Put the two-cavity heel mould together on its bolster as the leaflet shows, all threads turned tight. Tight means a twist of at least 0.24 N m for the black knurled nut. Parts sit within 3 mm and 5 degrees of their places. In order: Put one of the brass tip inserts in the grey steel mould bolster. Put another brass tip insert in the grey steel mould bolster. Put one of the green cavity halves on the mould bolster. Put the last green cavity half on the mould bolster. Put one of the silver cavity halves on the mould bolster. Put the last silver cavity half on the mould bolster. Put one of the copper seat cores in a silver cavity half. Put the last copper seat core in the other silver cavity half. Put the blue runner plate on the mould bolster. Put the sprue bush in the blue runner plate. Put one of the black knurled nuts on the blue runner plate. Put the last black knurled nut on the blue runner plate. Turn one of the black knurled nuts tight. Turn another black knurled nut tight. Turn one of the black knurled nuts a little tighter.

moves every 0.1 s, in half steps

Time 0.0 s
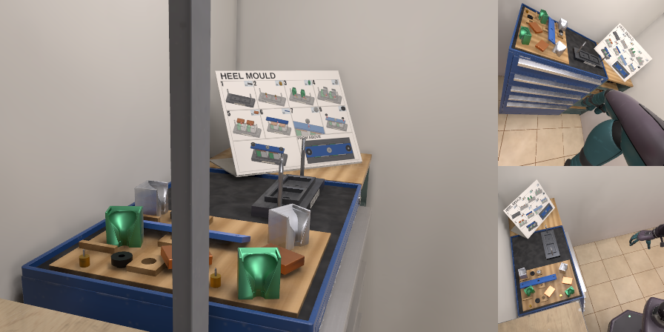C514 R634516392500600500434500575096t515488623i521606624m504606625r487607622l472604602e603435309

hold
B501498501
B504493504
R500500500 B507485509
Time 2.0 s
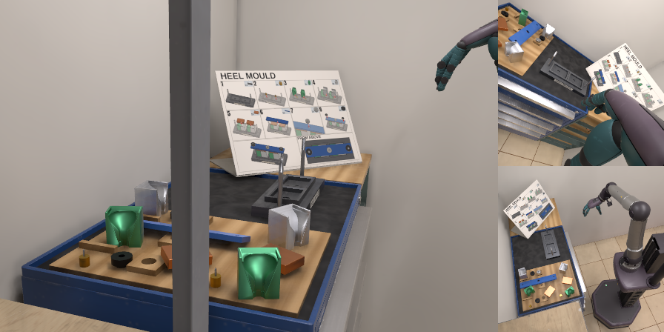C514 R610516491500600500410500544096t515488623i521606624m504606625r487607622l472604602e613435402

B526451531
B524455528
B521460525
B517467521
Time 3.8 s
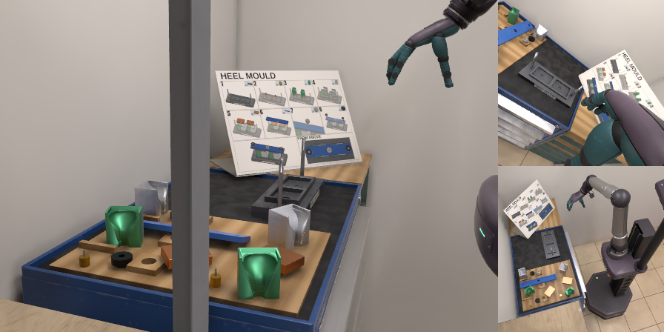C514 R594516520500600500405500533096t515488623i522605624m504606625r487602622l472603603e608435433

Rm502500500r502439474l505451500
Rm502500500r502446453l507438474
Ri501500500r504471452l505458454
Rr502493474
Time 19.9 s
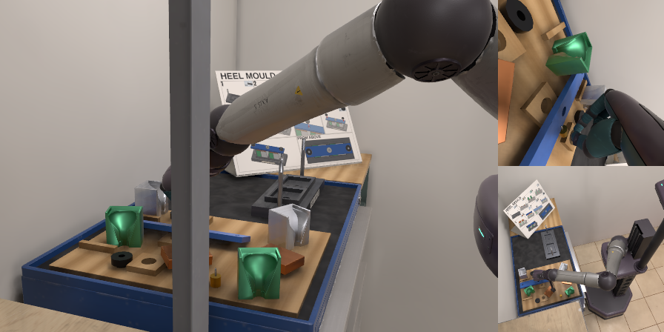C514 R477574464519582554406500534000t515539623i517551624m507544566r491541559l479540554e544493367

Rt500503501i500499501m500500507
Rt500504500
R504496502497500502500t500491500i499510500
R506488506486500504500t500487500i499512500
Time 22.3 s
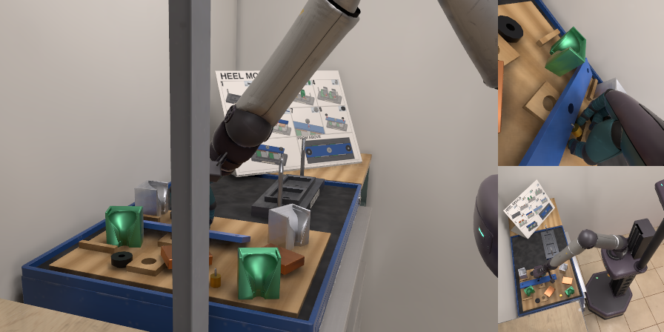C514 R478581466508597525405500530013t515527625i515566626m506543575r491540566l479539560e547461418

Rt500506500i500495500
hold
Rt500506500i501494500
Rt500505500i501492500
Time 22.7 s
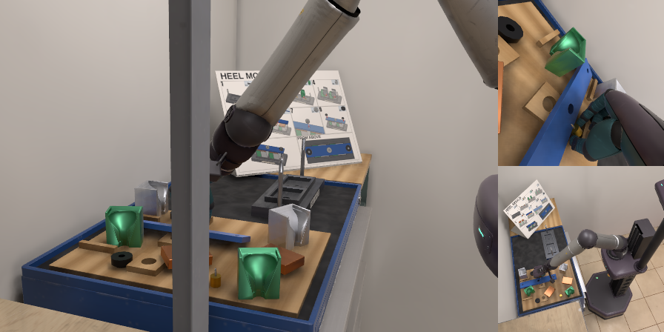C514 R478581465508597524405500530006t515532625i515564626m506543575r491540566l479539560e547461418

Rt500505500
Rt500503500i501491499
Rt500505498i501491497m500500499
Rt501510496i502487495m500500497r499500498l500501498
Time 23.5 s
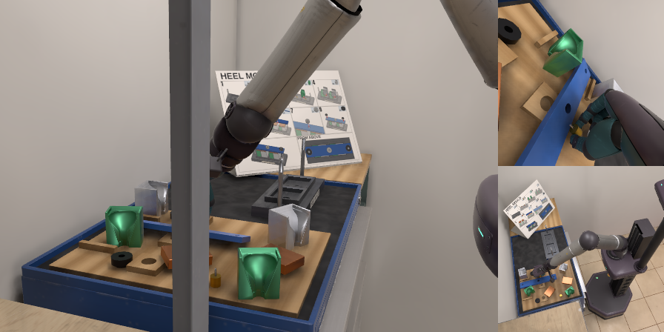C514 R478579466508597524405500530002t515534625i516559626m507544570r490540562l479540556e547461415

R502462499t500506498i500493498m500500497r500500497l500500498e501502440
R504474502t500507498m500500497r500501498l500500498e502502463
R502486503m500500497l500501499e500502481
Rt501508498i501493498m500501498
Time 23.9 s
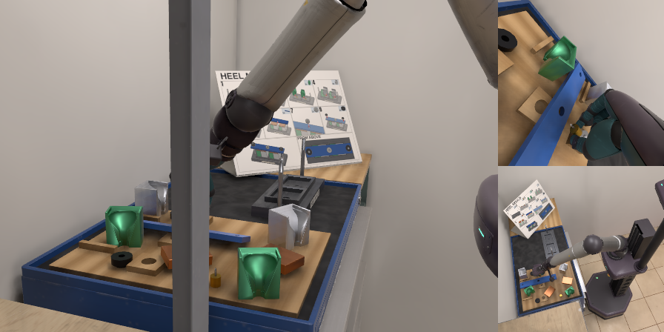C514 R478575465508597524405500530003t515533624i516559626m507544567r491541559l479540553e548461407

hold
hold
R508484519504500499500
R514474539506500498500
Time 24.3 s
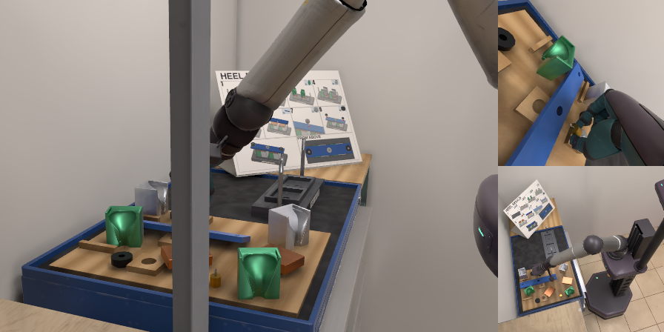C514 R478574467508596526405500530004t515533624i516560626m507545566r491541559l479540553e548461407

R520474571512502497500
R525484596516502495500
R527494614520502494500
R529498620520502494500
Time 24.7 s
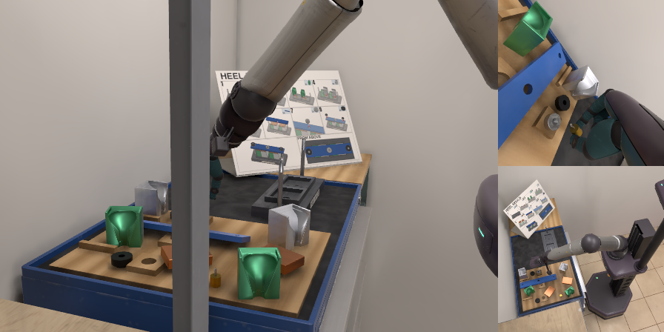C514 R482571484511593535405500531004t515533624i516560626m507545566r490541559l479540553e547462411

R532500621520504494500
R530502619520504494500r499501499
R529516613520502494500l500501500e501512600
R527534602518502495500e507516613
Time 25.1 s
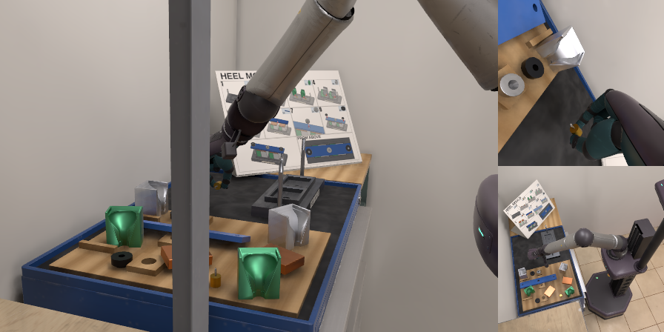C514 R486573504516588545406500533004t515533624i516560626m507545566r490542558l479541553e545463424

R520550573e507522605
R511556538507500500500e503526584
R503544512e500520555
R501530502e500514533
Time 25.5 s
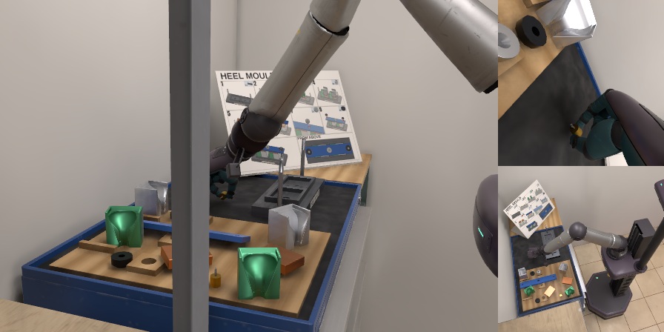C514 R488581512517586549406499533004t515533624i516560626m507545566r490542558l478541553e546467439

R502518499e499510520
R502512499e499508513
R502508499e497506507
Re498504504
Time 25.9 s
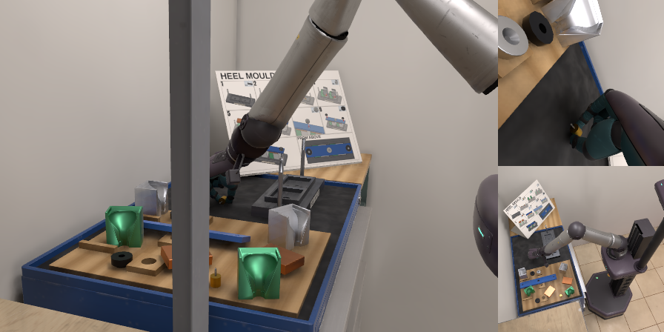C514 R488584512516586549406499533004t515533624i516559626m507545566r490542558l478541553e546468442

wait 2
Rt501506499i501495499
Rt500502500i500498500
Rt500499500i500501500
Rt500497500i500503500
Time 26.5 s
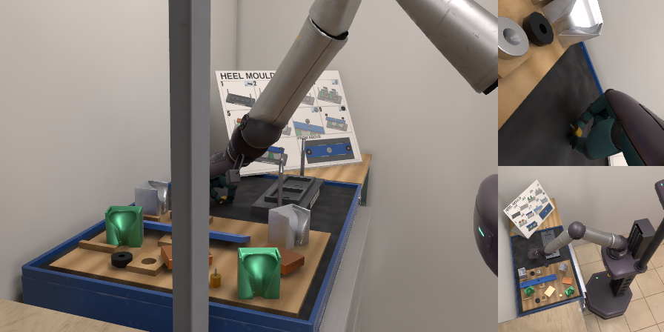C514 R488583512516586549406499533005t515533625i515560626m507545566r490542558l478541553e546468442

Rt500495499i499505499
Rt500493499i499508499m500500502r500499503l500500502
Rt501493499i500508499r500498503
Rt501494500i500506499m500498505r500498504l501498503
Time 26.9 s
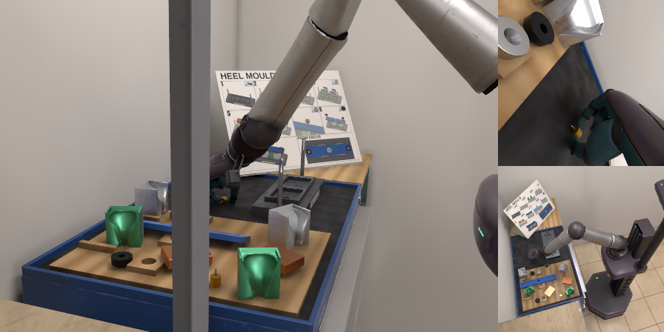C514 R488584512516586549406499533014t514527624i515567625m507545567r490541561l478541555e546468442

R503496501i500501500r500499503l501498503
R503480501t501501500m499500506r500500504l501499504
R503464501t501507499i501494499m499501502r500501502l500500502
R502452499t501513498i501490498m500501498r500501498l500501498
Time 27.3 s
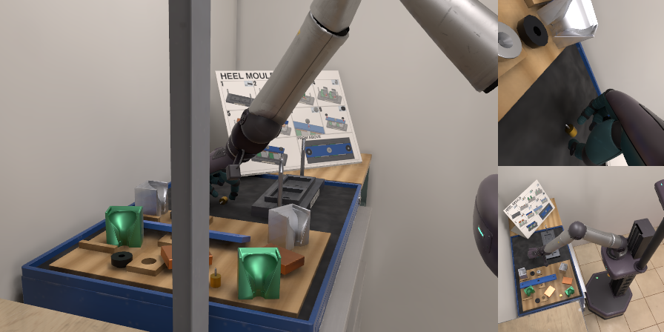C514 R488580512516586549406499533012t516528623i516566624m506544573r490540565l479539559e546467441

R502452499t500501501i500499501m500500501r500500501l500500501
R503466501t500499501i500501501r500500501
R503482501t499495501i499504501m500500503r500500502
hold
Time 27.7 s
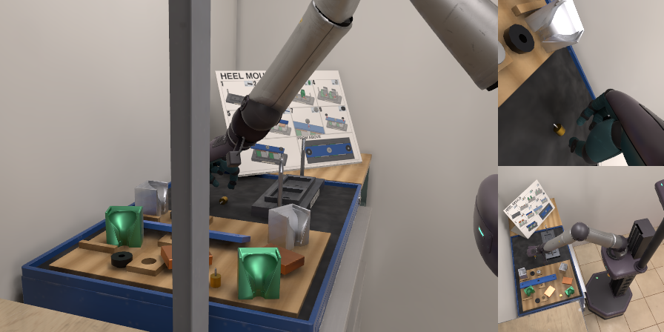C514 R488575512516586549406499533011t515529624i515566625m506543574r490540566l478539560e547464436

Rr500500501
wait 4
R503502498
hold
hold
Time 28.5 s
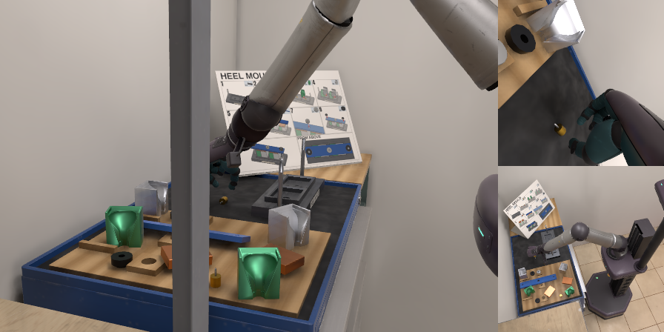C514 R488575511516586549406499533012t515528624i515567625m506543574r490540566l478539560e547464436

hold
R502500496513498494500t500499500i500501500
R502502492528496488500
R498508487536494486500
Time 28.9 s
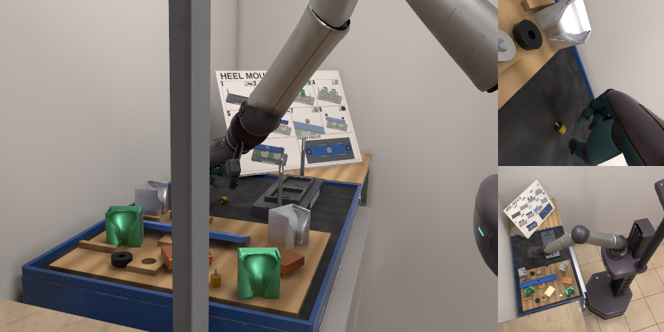C514 R488575511518582554405500532013t515527624i515567625m506544574r490540566l478539560e545466432

R500510488534494487500
R500508493523496492500
hold
hold
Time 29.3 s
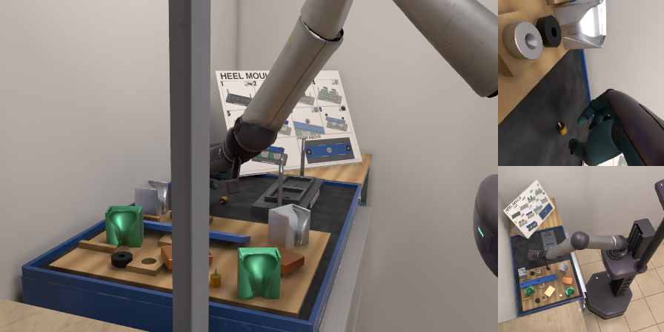C514 R488576510521571567404500530013t515527624i515568625m506544574r490540566l478539560e541469427

hold
R503516501
R503534501
R503544501
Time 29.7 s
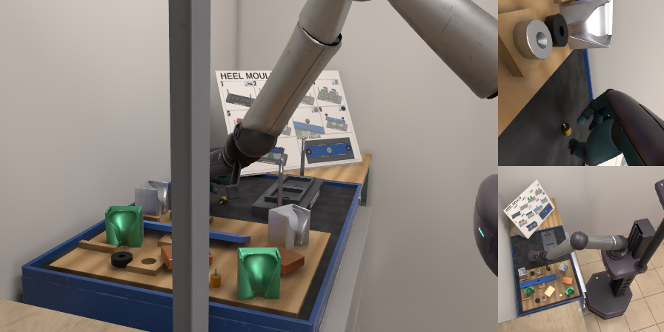C514 R488580510521571567404500530014t515527624i515568625m506544574r490540566l478539560e540471428

R503540501e483528511
R503524501e488520503
Re492512498
hold
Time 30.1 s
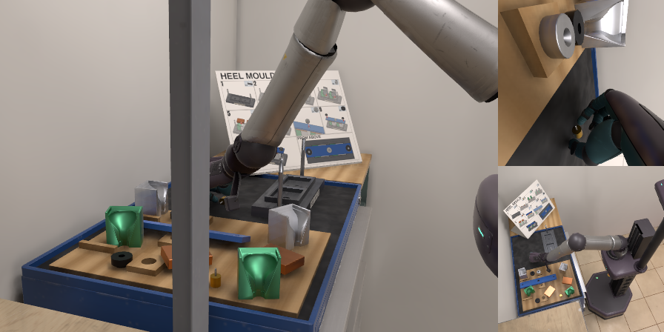C514 R488584510521571568405500530014t515527624i515567625m506544574r490540566l478539560e538474429

hold
Rt501504499i501495499m500500499r500500498l500500499
Rm500500497r500500497l501500497
Rt501506499i501494499r500500497
R502498499t501506499i501494499m500500497r500500497l501501497
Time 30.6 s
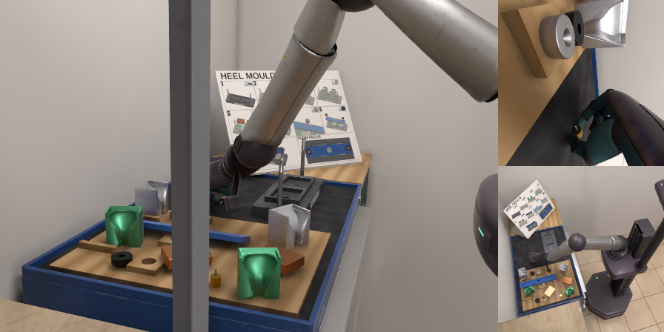C514 R488584510521571568404500530008t515531623i516564624m506544572r490540564l479539557e538474429

R503488501t501506499i501493498m500500497r500500497
R503474501t501507499i501493498m500500497r500500497l500500498
R501464502t500502500i500498500m500500497r500500497l500500498
R503462501t499501500i499500500m500500497l500500498
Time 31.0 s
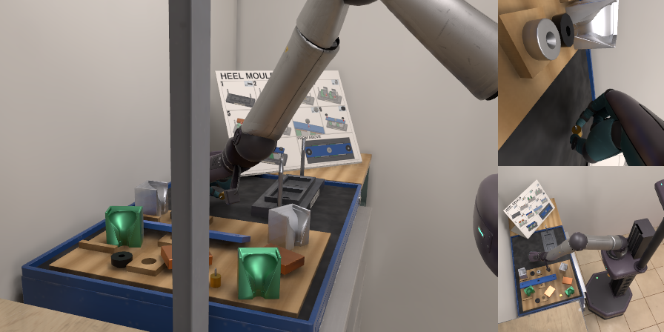C514 R488580510521571567404500530004t516534623i516561624m507544568r490540560l479540554e539472428

R503474501i500499500m500500497r500501498l500501498
R503486501t500502500i500497500m500501498
Rr500502500
hold
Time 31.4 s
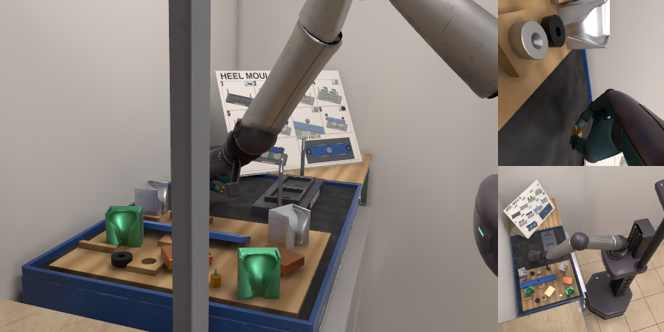C514 R488578510521571567404500530005t515533624i516561625m507545565r490541558l478541553e540470427

Rt500504499i500496499m500500501
R504498502498502501500
R513490506492508506500l500500501
R523480513482516512500
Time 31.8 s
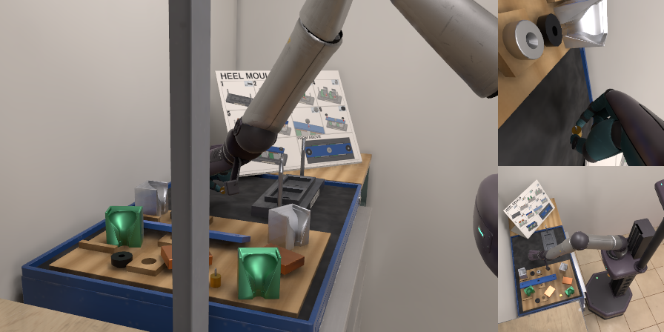C514 R488577510521573565405499532004t515534623i515561625m507544566r490542559l478541553e540470427

R539476522468528521500
R550476529460536526500e516482502
R553482530457540526500e485512459
R548482526460538524500e464538438
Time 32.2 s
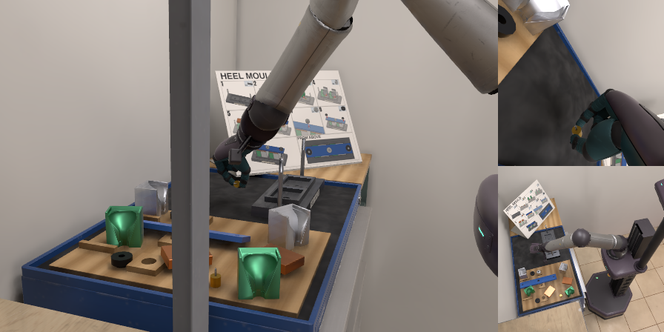C514 R497575514521589541415497552004t515534623i515561625m507544566r490542559l478541554e543467427

R544482524463538524500t501505499i501494499e466538453
R549484527461542528500t501504499i501496499m500500499r500500499l501500499e487516494
R560488532460546534500t500504499e509494535
R568494534459548536500i501495498m499500500
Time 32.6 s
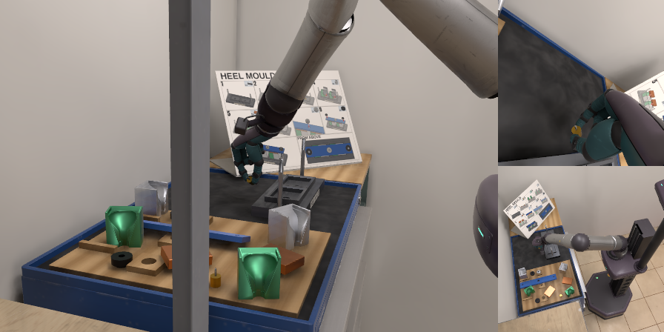C514 R505572518512598514431498573004t515534624i516561625m507544565r490542558l479541553e540470424

R570498533463548541500i500495499m500500501
R568500530467548548500
R569500529474548551500e545470568
R568500527478550553500e534484555
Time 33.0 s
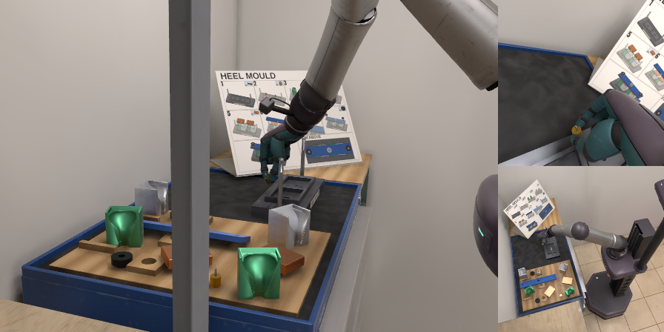C514 R515573523485599495456498590004t515534624i515561625m507544566r490542558l479541553e547464436

R569502524482550553500e516500539
R566502524488548554500e502512532
R568502523490548554500e494520530
R566502524491546556500
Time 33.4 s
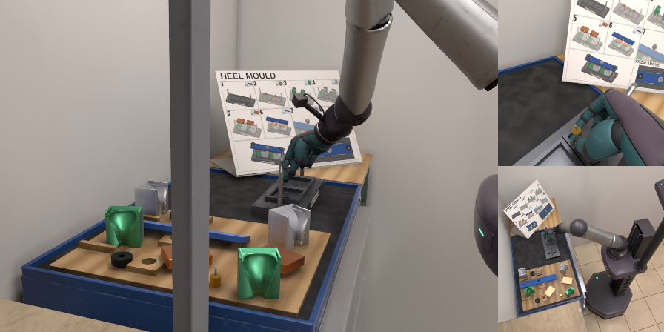C514 R525573527452588496485497599004t515534624i515561625m507544566r490542558l479541553e549465442

R559506521492542553500
R547520517493532540500
R530526509495520525500
R517520503496510512500
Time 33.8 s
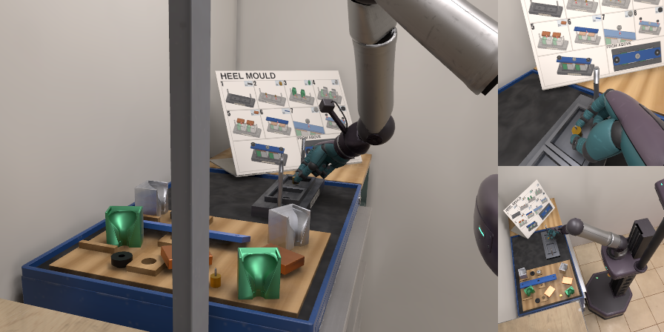C514 R531576530434575503503500600004t515534624i515561625m507544566r490542558l479541553e548470450

R507508500499504506500
hold
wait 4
R499498498
hold
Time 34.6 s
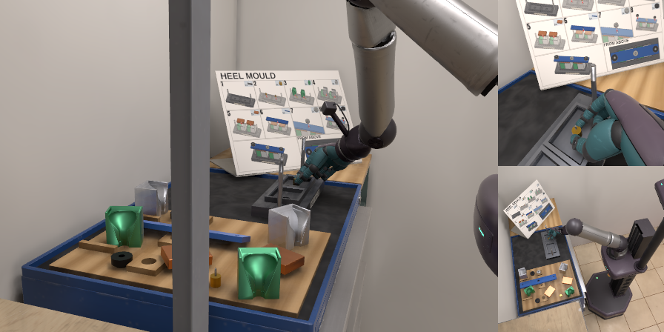C514 R532576530433574503505500600004t515534624i515561625m507544566r490542558l479541553e548471451

hold
hold
R502498499491500501500
R501500497482500502500
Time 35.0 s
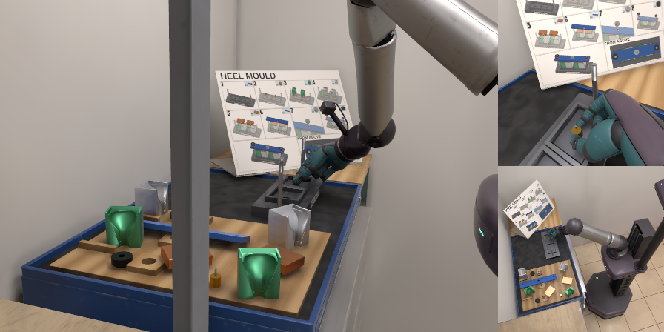C514 R531576530433574501505503600004t515534624i515561625m507544566r490542558l479541553e548471451

R503500501477500501500
R502502503477500501500
R502502503484500501500t501505499i501494498
R501504502491500501500t501504499i501495498l500500501
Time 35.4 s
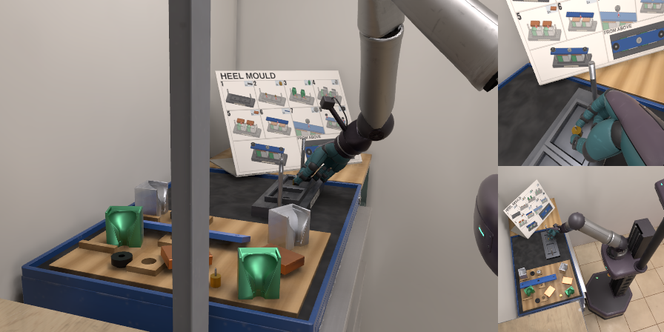C514 R531577530432573492505515599004t515534624i516560625m507544566r490542558l479541553e554467455

R501502502
R502502503t501506499i501494499
R501502504t501508498i501493498m500500499l500500499
R501502504t501509498i501491498m500500498r499501499
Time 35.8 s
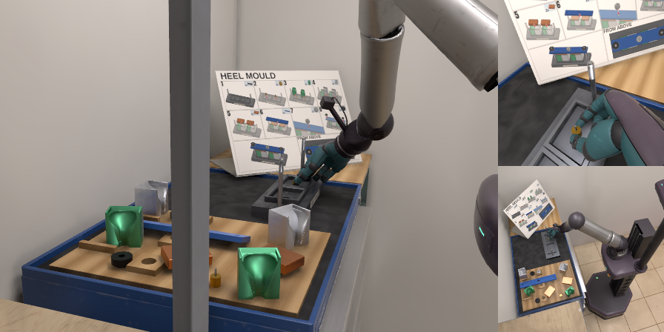C514 R532577531432573492505516599003t515534624i516560625m507544565r490542557l478541553e555467456

R500504500507500500500t501510497i502490497l500501498
R501504497516498499500t501511496i502489496m500501498r499501499e470522484
R498504494522498500500t501512496
R499504491523500499500
